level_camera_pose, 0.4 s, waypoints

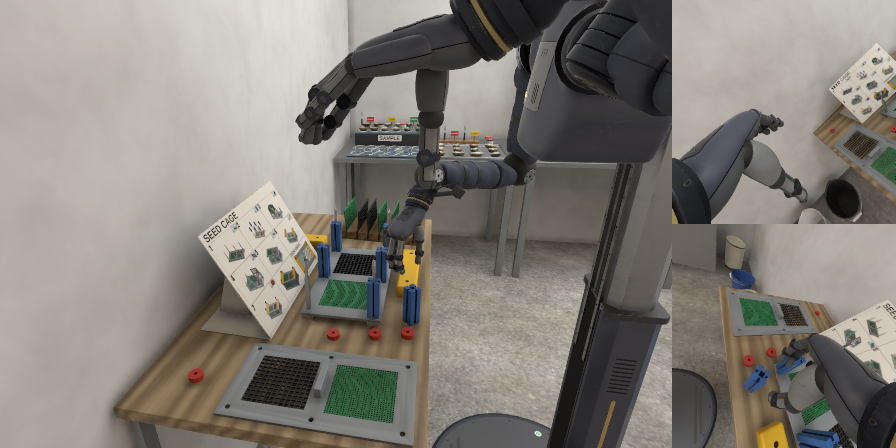R 159 491 881, 8 99 -10, -79 0 -61, 48, tips 15 15 125, 24 78 126, 6 78 125, -10 40 66, -21 39 59. L 33 96 395, -26 95 15, 83 30 -47, 96, tips 15 12 123, 21 -106 124, 4 -106 125, -13 -107 122, -28 -104 102. Base. Camera 647, -1 40 92, 100 3 0
R540623470508599490421500439048t500500500i500500500m500500500r500500500l500500500 L508524349474595515583530453096t500500500i500500500m500500500r500500500l500500500 B500500500

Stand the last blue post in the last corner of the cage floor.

R542630465509599486415500448049t499500500
